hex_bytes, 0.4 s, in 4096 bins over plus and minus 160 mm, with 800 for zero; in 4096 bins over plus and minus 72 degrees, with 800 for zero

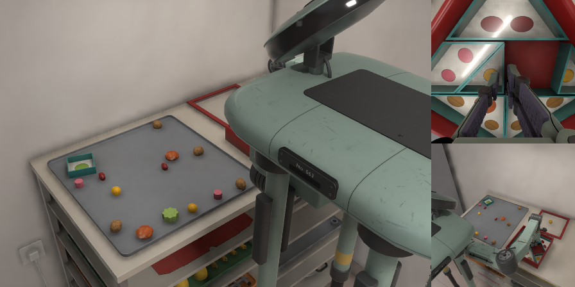R 206 827 1325, 0 100 1, 98 0 -17, 13. Base. Camera 868, 0 55 83, 100 1 0

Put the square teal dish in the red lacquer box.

6D655B59E8027FD7B1ACD800800800
